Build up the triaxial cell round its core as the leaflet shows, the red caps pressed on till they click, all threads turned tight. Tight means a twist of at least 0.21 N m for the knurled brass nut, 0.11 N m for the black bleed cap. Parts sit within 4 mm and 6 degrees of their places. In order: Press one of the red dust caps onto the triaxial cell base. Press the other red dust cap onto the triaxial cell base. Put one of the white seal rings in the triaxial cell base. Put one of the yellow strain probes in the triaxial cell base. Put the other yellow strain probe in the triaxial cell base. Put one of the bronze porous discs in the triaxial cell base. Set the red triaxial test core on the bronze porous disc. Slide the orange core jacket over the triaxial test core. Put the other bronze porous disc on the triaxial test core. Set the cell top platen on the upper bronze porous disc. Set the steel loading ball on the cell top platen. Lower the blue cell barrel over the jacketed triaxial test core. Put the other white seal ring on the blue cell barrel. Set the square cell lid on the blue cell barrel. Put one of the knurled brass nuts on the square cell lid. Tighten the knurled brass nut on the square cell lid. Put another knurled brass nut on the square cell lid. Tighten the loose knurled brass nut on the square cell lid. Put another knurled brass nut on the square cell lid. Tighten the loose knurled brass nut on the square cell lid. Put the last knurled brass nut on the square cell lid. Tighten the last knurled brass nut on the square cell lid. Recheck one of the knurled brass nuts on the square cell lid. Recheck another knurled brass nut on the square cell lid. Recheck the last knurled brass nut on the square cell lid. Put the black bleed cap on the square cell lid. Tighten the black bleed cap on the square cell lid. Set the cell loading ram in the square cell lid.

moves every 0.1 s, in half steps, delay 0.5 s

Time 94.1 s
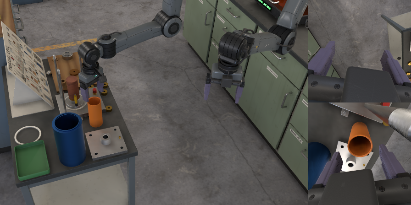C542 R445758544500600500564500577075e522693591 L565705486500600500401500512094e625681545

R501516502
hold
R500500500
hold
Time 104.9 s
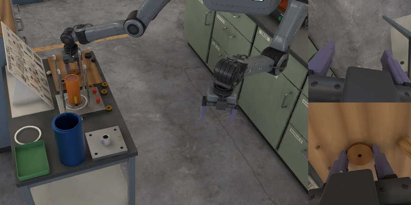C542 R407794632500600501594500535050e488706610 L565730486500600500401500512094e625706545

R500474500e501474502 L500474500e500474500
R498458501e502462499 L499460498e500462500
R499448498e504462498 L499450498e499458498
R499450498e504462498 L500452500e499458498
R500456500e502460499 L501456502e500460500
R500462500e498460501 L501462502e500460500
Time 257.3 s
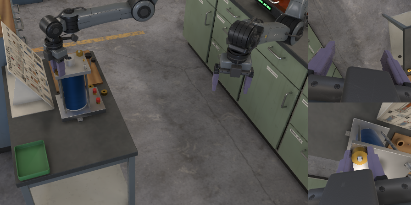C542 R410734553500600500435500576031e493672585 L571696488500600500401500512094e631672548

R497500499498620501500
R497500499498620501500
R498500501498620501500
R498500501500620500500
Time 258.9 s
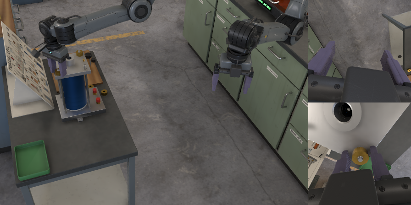C542 R410734553500600500587500451042e489665571 L571696488500600500401500512094e631672548

R501502502500386500500
R500500500498384501500
R500500500498384501500
R501500502500386500500
R500500500500386500500
R500500500500384500500
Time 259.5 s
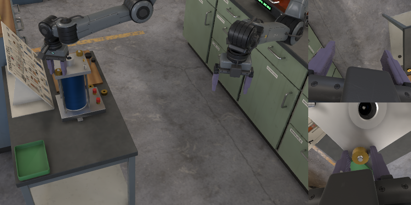C542 R410734553500600500600500508042e492669576 L571696488500600500401500512094e631672548

R500500500500386500500
R500500500500386500500
R500500500500386500500
R500500500500386500500
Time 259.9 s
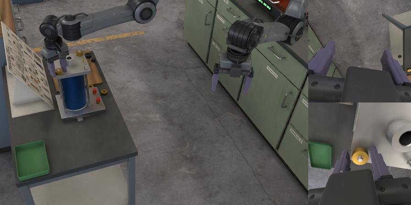C542 R410734553500600500556500583042e495672581 L571696488500600500401500512094e631672548

R500500500500384500500
R500500500500384500500
R500500500500384500500
R500500500499386498500e473486509
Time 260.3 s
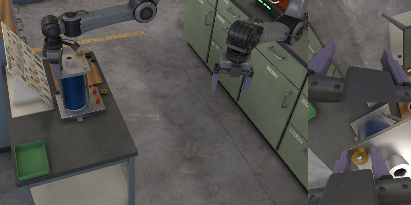C542 R410734553500600500472500596042e495672584 L571696488500600500401500512094e631672548

R500500500499386498500
R500500500500386500500
R500500500500384500500
R500498500500390500485
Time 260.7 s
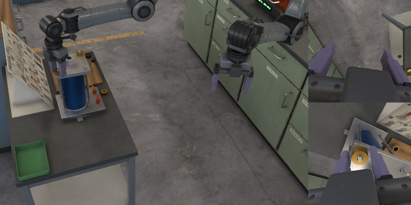C542 R410734553499600500407499538042e493671586 L571696488500600500401500512094e631672548

R500498500500420500500
R500500500499460498500
R500502500499526498500
R499500498500588500500
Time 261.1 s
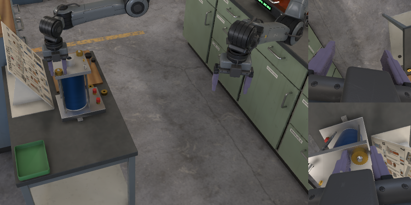C542 R410734553499600500412499452042e485667588 L571696488500600500401500512094e631672548

R499500498500614500500
R499500498498618501500
R499500498498620501494
R499500498500620500500
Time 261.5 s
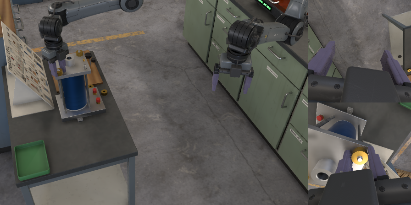C542 R410734553500600500434500425032e482664590 L571696488500600500401500512094e631672548

R499500498498620501500
R499500498498618501500
R499500498498618501500
R497500499498620501500
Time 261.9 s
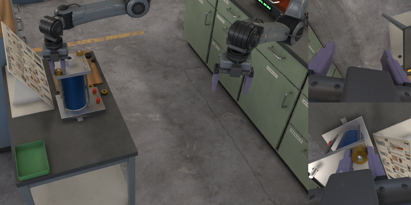C542 R410734553500600500400500497031e488669587 L571696488500600500401500512094e631672548

R497500499498620501500
R497500499498618501500
R497500499498620501500
R497500499498620501500
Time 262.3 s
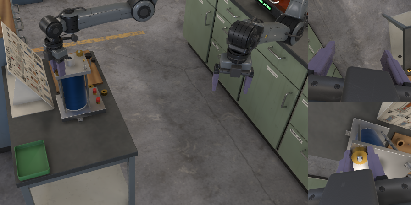C542 R410734553500600500435500576031e493672585 L571696488500600500401500512094e631672548

R497500499498620501500
R497500499498620501500
R498500501498618501500
R498500501498618501500
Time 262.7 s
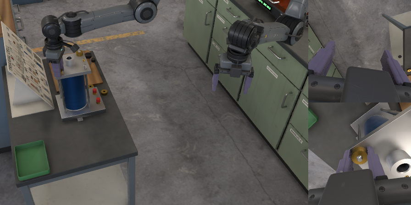C542 R410734553500600500518500598031e495673583 L571696487500600500401500511094e631672548

R498500501500620500500
R498500501500614500511
R500500500500586500500
R499500498500552500500
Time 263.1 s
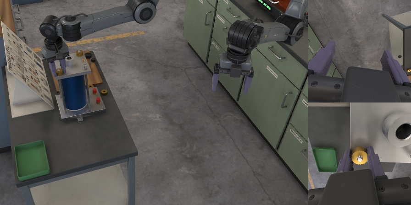C542 R410734553500600500588500547031e494671579 L571696488500600500401500512094e631672548

R499500498500526500500
hold
hold
hold
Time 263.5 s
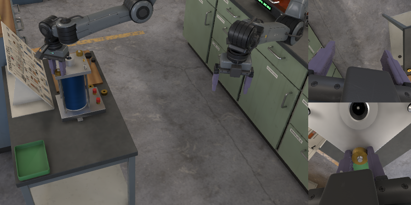C542 R410734553500600500594500466031e491667573 L571696488500600500401500512094e631672548

hold
hold
R500500500500450500500
R500500500500402500500
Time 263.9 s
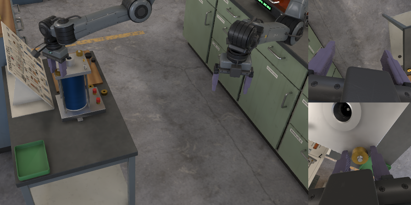C542 R410734553500600500587500451042e490665571 L571696488500600500401500512094e631672548

R501500502500386500500
R500500500500384500500
R500500500498384501500
R501500502498386501500
R501500502500386500500
R500500500500384500500
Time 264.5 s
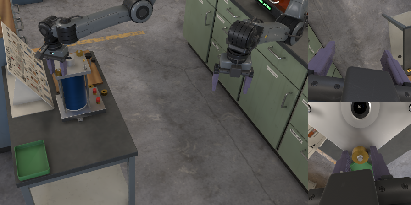C542 R410734553500600500599500486042e491668574 L571696488500600500401500512094e631672548

R499500498500384500500
R500500500500386500500
R498500501500386500500
R498498501500384500500
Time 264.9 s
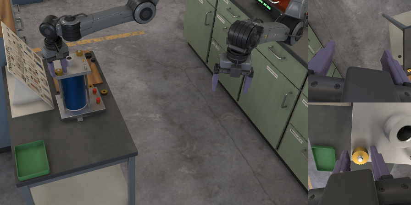C542 R410734553500600500565500576042e495672581 L571696488500600500401500512094e631672548

R500498500500384500500
R500500500499386498500
R500502500499386498500
R499500498500386500500e474486511
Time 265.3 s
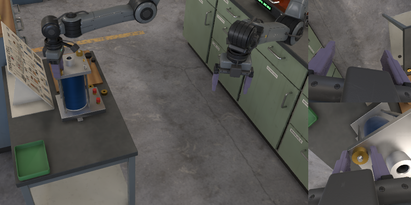C542 R410734553500600500493499600042e495673583 L571696488500600500401500512094e631672548

R500498500500386500500
R501498502500384500500
R500500500500386500500
R500500500499392498477
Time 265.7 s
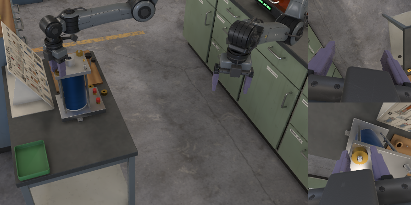C542 R410734553500600500412500548042e492671585 L571696488500600500401500512094e631672548

R500500500499420498500
R500500500500450500500
R502502499500478500500
R500500500
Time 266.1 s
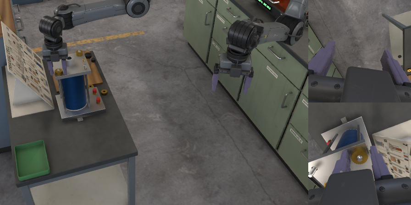C542 R410734553499600500408499462042e485667589 L571696488500600500401500512094e631672548

R500500500500500500500
hold
hold
hold
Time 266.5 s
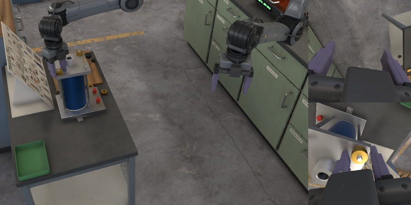C542 R410734553499600500440500420041e481664590 L571696488500600500401500512094e631672548

R499498498500546500500
R499500498500592500500
R499500498498606501500
R499500498498606501500
R499500498498608501500
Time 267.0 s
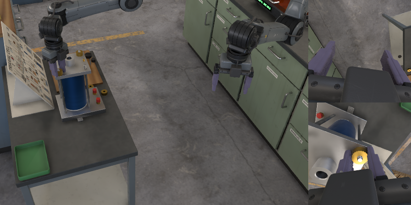C542 R410734553499600500441500419031e481664590 L571696488500600500401500512094e631672548

R499500498498608501500
R499500498498608501500
R499500498498608501500
R499500498498610501500
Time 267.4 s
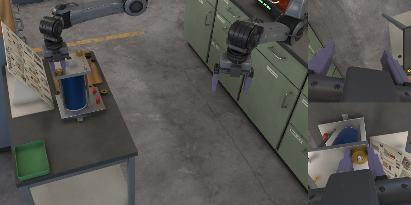C542 R410734553500600500402500481031e487669587 L571696488500600500401500512094e631672548

R499500498498610501500
R499500498498610501500
R499500498498604501500
R500500500500572500500
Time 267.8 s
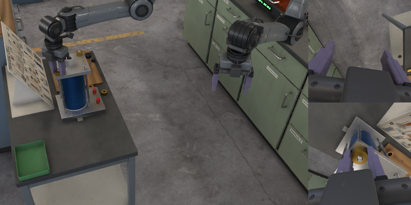C542 R410734553500600500419500558031e492671585 L571696488500600500401500512094e631672548

R500500500500540500500
R500500500500526500500
R500500500500524500500
R499500498500522500500
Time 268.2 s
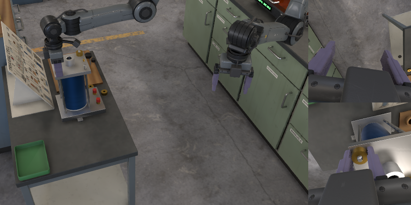C542 R410734553499600500486500599032e495673583 L571696488500600500401500512094e631672548

R499500498500524500500
R500500500500540500500
R500500500500554500500
R500500500500548500500
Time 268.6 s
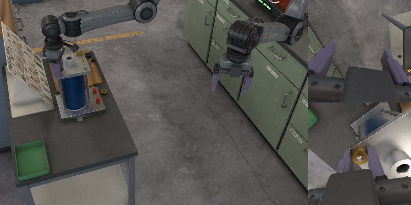C542 R410734553500600500510500599031e495673583 L571696488500600500401500512094e631672548

R499500498500532500500
R499500498500524500500
R500500500500490500500
R500500500500482500500
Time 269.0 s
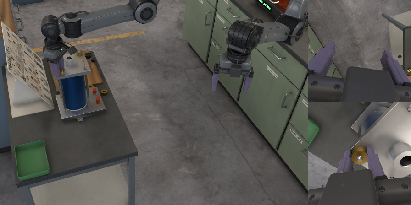C542 R410734553500600500532500595030e495672582 L571696488500600500401500512094e631672548

hold
hold
hold
R500500500500524500500
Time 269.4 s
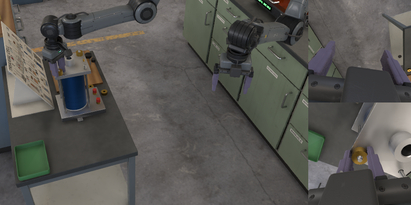C542 R410734553500600500548500588030e495672581 L571696488500600500401500512094e631672548

R500500500500550500500
R500500500500560500500
R500500500500558500500
R500500500500552500500
R500500500500542500500
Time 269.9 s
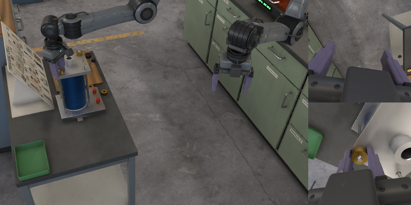C542 R410734553500600500551500586030e495672581 L571696488500600500401500512094e631672548

R500500500500526500500
hold
hold
R500500500500502500510
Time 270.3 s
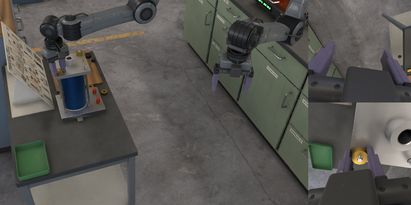C542 R410734553500600500581500559031e494671580 L571696488500600500401500512094e631672548

R500500500500502500509
hold
hold
hold
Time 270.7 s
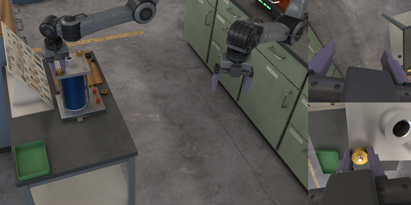C542 R410734553500600500587500550031e494671579 L571696488500600500401500512094e631672548

hold
R502496499
R506478499500498500500
R516462497500494500500
R543464493500486500500
R571476489500476500503
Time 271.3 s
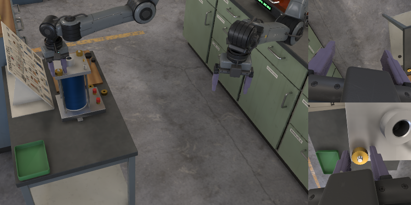C542 R410734553500600500587500549040e494671579 L571696488500600500401500512094e631672548

R593490488499468498500
R603500491499460498500
R603518502500454500500
R596536515500452500500
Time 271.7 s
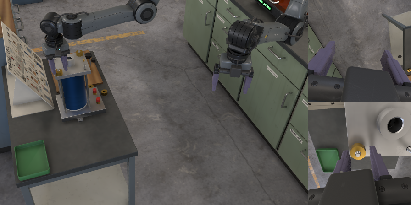C542 R412728552499600500585500552040e497674583 L571696488500600500401500512094e631672548

R580554533502450499500
R562566548502448499500
R547574558500448500503
R537578560499448498500
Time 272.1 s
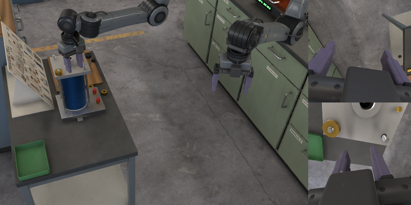C542 R433726551499600500568501573043e514681593 L571696488500600500401500512094e631672548

R525582563500448500500
R512582564500450500500
R503582564500454500503
R493582564501456502500
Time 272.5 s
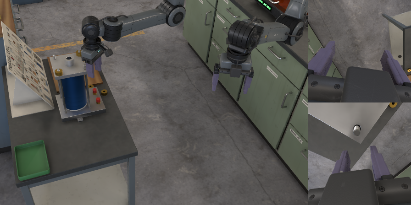C542 R449739559499600500535500594043e532684598 L571696488500600500401500512094e631672548

R489582566501460502500
R487580566500464500500
R487574562500474500500
R487566556500486500500
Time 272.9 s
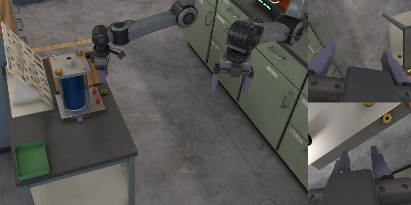C542 R453755572500600500502500600046e539684597 L571696488500600500401500512094e631672548

R489552541
R494534527
R499516513
R500504504
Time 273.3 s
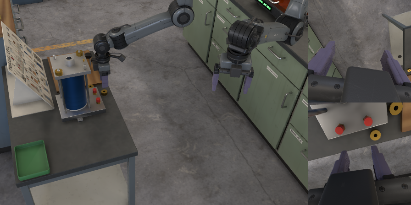C542 R451776588500600500468500595046e532684599 L571696488500600500401500512094e631672548

hold
hold
R502516499
R501534497
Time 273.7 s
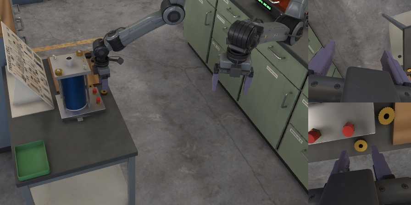C542 R449786596500600500464501593046e526684601 L571696488500600500401500512094e631672548

R499538498503500501500
R499534498503500501476
R502530499500500500500
R500524500
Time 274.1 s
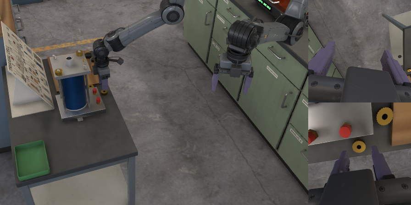C542 R449788596500600500465500593046e525684601 L571696488500600500401500512094e631672548

R498514501
R500504500
hold
hold
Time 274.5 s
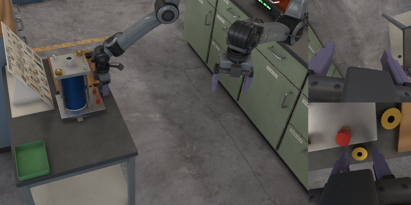C542 R449796596500600501464499593046e519683601 L571696488500600500401500512094e631672548

hold
hold
R500494500e500496504 L500496500
R500482500e500482504 L500482500e500482500
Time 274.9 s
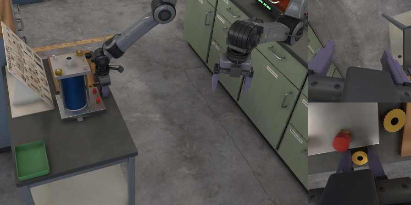C542 R449797595500600500464500593031e517682601 L571696488500600500401500512094e631672548

R500466500e500466500 L500466500e500466500
R499454498e502458499 L499456498e500458500
R499454498e503458501 L500454500e500456500
R500462500e497458499 L500462500e500460500
R500474500e495468498 L500476500e501470502
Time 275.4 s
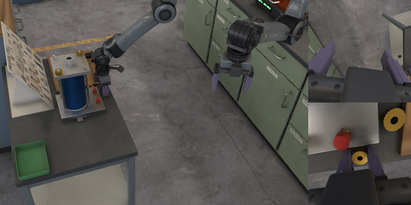C542 R449796596500600501464499593031e517682601 L571696488500600500401500512094e631671548

hold
hold
hold
hold
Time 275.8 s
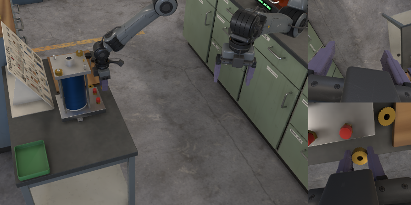C542 R449786596500600501464499593031e517671601 L571685487500600500401500512094e631661547

hold
R499476498
R499450492
R501428478
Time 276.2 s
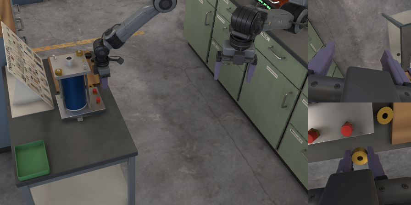C542 R449785595500600500464500593031e517670601 L571684488500600500401500512094e631659548

R499412463500498500500
R499406457500494500500
R499406457500488500500
R499406457500472500500
R497404458500456500500
